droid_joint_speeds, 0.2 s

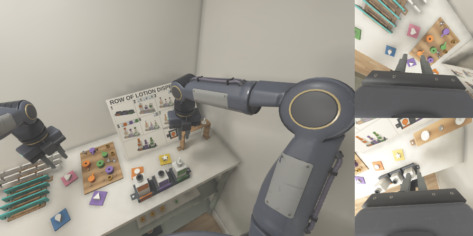R joints -10 28 14 92 -26 72 35, 460 -109 199, 0 0 -100, 0 -100 0, 17. L joints 8 16 -4 94 -20 66 47, 441 351 182, 0 0 -100, 78 -62 0, 35. Torso joints 529. Base. Camera 53 -13 697, 71 -13 -69, -17 -98 0

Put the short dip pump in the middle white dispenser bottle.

[0.17, 0.38, -0.10, -0.83, -0.03, 0.31, -0.46, 0.85, 0.00, -0.01, 0.00, 0.01, 0.00, 0.00, 0.00, 0.68, 0.000, 0.000, 0.000, 0.00]
